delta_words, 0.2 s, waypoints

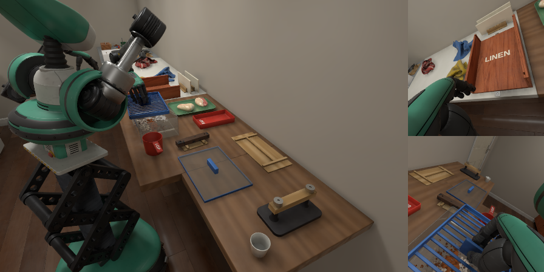R -271 404 963, 24 97 2, 51 -11 -85, 1, tips 16 37 124, 20 53 126, 5 51 125, -12 48 121, -27 49 110. L -650 358 1245, 0 100 0, -58 0 -81, 96, tips 15 12 123, 21 -106 124, 4 -106 125, -13 -107 122, -28 -104 102. Base. Camera 560, 0 53 85, 100 0 0

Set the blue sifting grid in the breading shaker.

R left 7 away 4 tipleft 1 close 1t501519492i500485494m500497499r501497499l499501500 L right 1 near 1 B500500500
